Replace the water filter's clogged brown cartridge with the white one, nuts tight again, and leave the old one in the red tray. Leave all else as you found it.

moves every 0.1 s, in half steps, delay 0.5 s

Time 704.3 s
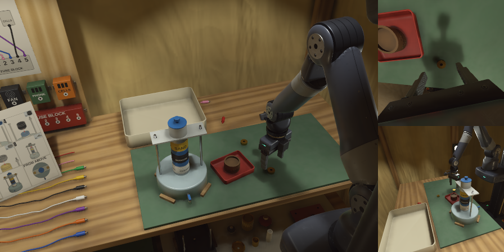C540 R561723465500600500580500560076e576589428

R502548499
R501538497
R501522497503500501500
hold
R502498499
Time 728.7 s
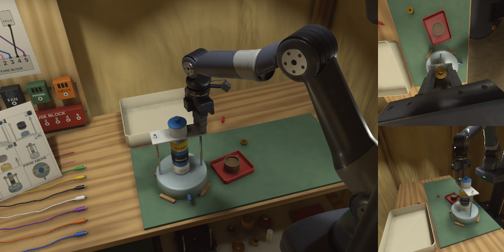C540 R498677462500600500542500409034e556585409

R502498499501390502500
R502498499500390500500
R502498499500390500500
R502498499500392500500
R504498499500392500500
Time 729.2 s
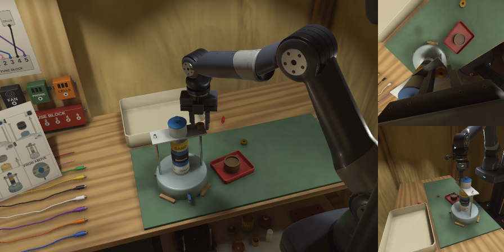C540 R499677462500600500600500501034e556585409

R504498499500390500500
R504498499500392500500
R502498499502392499500
R502498499501390502500
R503498497501390502500
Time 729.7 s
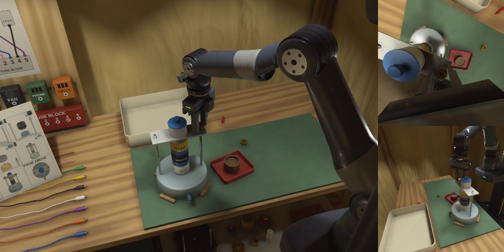C540 R498677462500600500549500587034e556585409

R504498499500390500500
R502498499502390499500
R502498499500390500500
R504498499500390500500
R504498499500390500500
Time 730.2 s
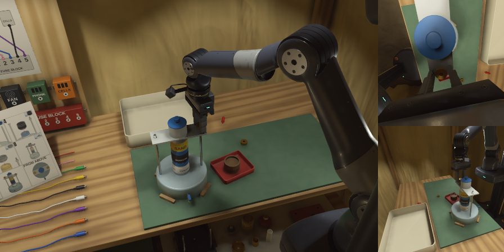C540 R498677462500600500450500587034e556585409

R502498499500392500500
R502498499501400502500
R504500499501436502500
R504498499500478500500
hold
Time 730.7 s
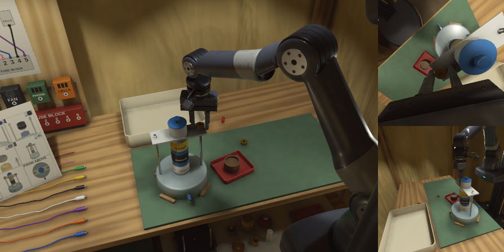C540 R499677462500600500401500511034e556585409

hold
R502498499500546500486
R502498499500592500500
R503500497500608500500
R503500497500610500500
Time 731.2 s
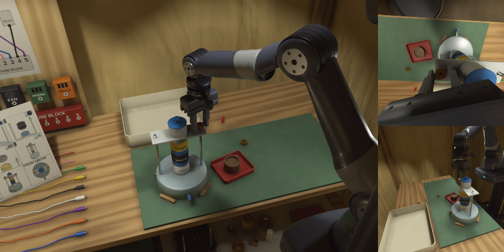C540 R499677462500600500417500444034e556585409

R501500497500610500500
R501500497500612500500
R501500497500612500500
R501500497500610500500
R501500497500610500500
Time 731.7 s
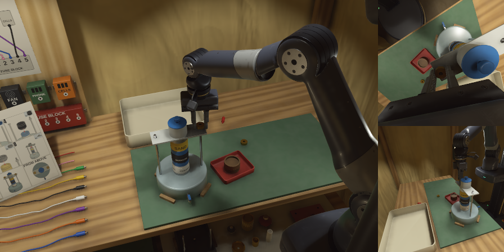C540 R499677462500600500400500506025e556585409

R501500497500610500500
R499500498500608500500
R499500498500610500500
R499500498500610500500
R499500498500608500500
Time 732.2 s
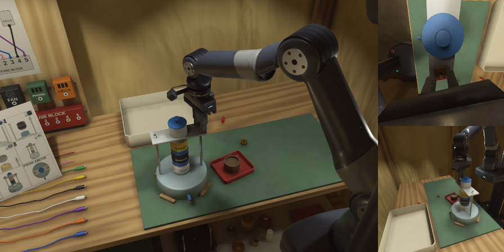C540 R499677462500600500446500584025e556585409

R499500498500610500500
R500500500500610500500
R500500500500610500500
R502500499500610500500
R502500499500610500500
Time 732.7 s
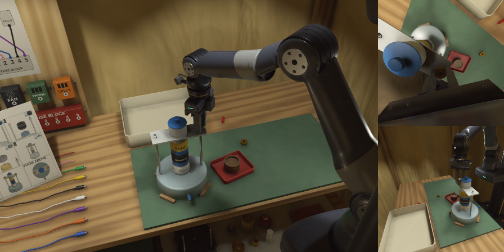C540 R499677462500600500554500584025e556585409

R502500499500610500500
R502500499500610500500
R502500499500610500500
R502500499500610500500
R504500499500610500500
